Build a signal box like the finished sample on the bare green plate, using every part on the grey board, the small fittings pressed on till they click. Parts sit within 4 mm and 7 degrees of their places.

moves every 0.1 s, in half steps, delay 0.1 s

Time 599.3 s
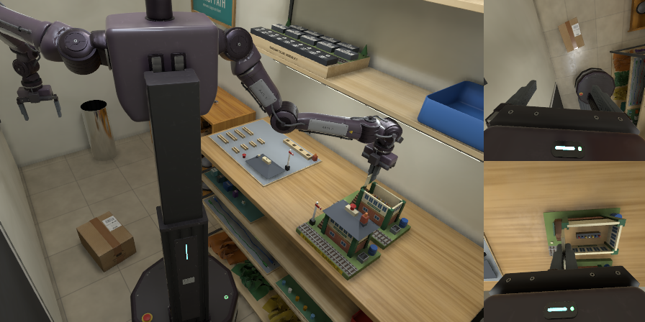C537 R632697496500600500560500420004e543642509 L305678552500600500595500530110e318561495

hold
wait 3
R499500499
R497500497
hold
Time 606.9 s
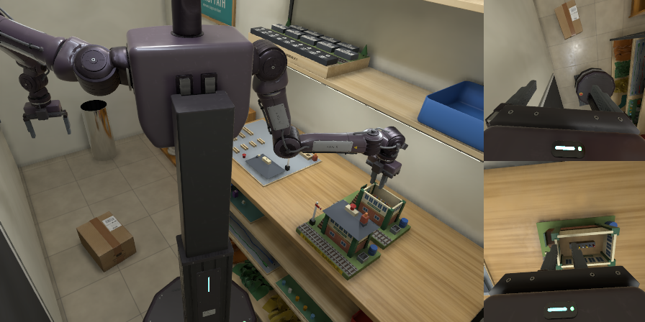C537 R636702495507600505559500419027e542654491 L326678521500600500595500530110e340561465

hold
hold
hold
hold
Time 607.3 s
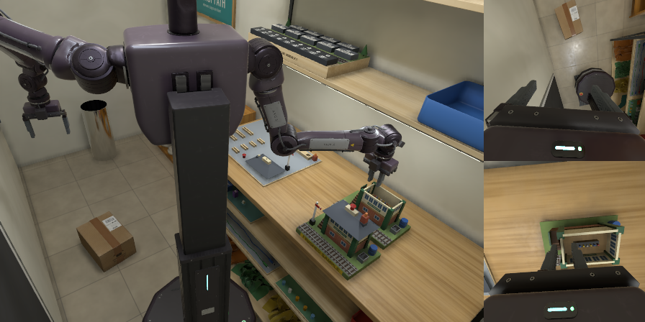C537 R636702495507600505559500419027e543654491 L326678521500600500595500530110e339561464

hold
hold
hold
R490498509500500497500
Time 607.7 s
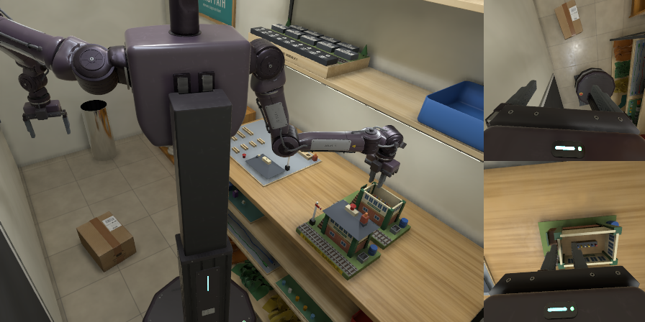C537 R636702496508600505559500419027e543654491 L326679521500600500595500530110e340561464

R478496523502500493500
R463496542502500490500
R449498560503500489500
R439500572505500490500
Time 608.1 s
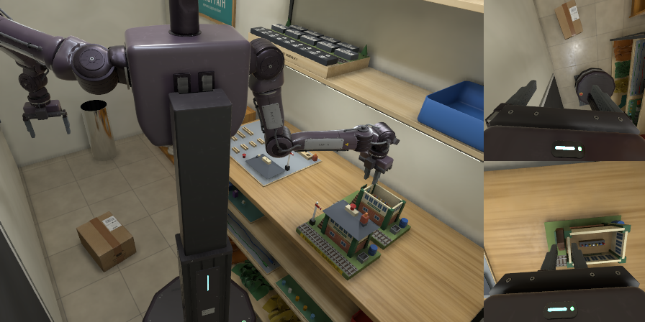C537 R630702503513599506559497419027e531657492 L326678521500600500595500530110e340561464

R433500578503500494500
R433500578503500497500
R433502575
R433502575504500502500
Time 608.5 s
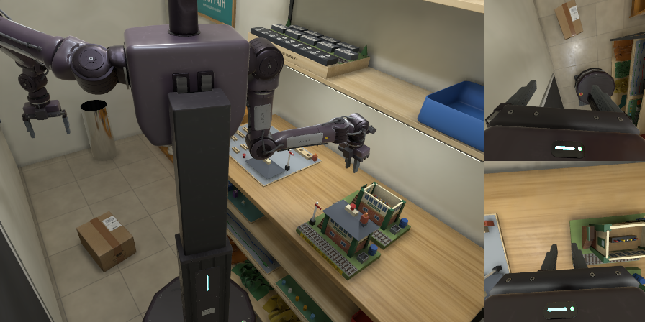C537 R615702520518598508558496419027e519659489 L326679521500600500595500530110e340561464

R430502575
R427500575503498503500
R426500573503498503500
R423500570506500503500
